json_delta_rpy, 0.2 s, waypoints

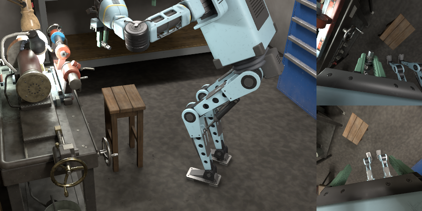R 365 25 994, 0 0 -100, 0 -100 0, 110. L 485 386 868, 8 7 -99, -36 -93 -9, 23. Camera -466 1861 1615, 34 -78 -53, -91 -42 3

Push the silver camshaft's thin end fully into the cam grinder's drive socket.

{"right": {"position": {"x": 0.0, "y": -0.1, "z": 0.0}}, "left": {"position": {"x": 6.5, "y": 43.2, "z": 14.0}, "rotation": {"roll": 0.8, "pitch": -0.6, "yaw": -11.5}, "grip": 0.00}}
